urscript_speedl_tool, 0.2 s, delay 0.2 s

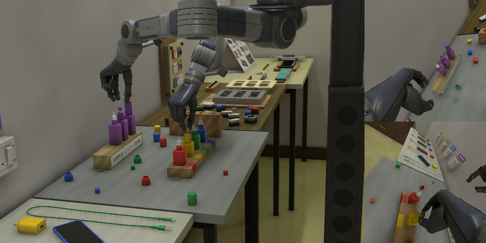R -6 446 1593, 0 100 -1, -67 0 -74, 3, tips 16 32 124, 16 57 126, 6 44 67, -10 42 59, -22 41 54. L -201 335 1554, 0 100 0, 69 0 -72, 39, tips 15 -20 125, 24 -74 125, 6 -74 125, -10 -40 66, -22 -39 60. Base. Camera 576, -1 26 97, 100 4 0

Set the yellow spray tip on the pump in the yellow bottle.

speedl(in_tool([0.000, 0.000, 0.000, 0.00, 0.00, 0.00]), a=5) # right
rq_move(255) # right
set_thumb([0.000, 0.000, 0.000]) # right
set_index([0.000, 0.000, 0.000]) # right
set_middle([0.000, 0.000, 0.000]) # right
set_ring([0.000, 0.000, 0.000]) # right
set_little([0.000, 0.000, 0.000]) # right
speedl(in_tool([0.000, 0.000, 0.000, 0.00, 0.00, 0.00]), a=5) # left
rq_move(153) # left
set_thumb([0.000, 0.000, 0.000]) # left
set_index([0.000, 0.000, 0.000]) # left
set_middle([0.000, 0.000, 0.000]) # left
set_ring([0.000, 0.000, 0.000]) # left
set_little([0.000, 0.000, 0.000]) # left
set_base([0.000, 0.000, 0.00])
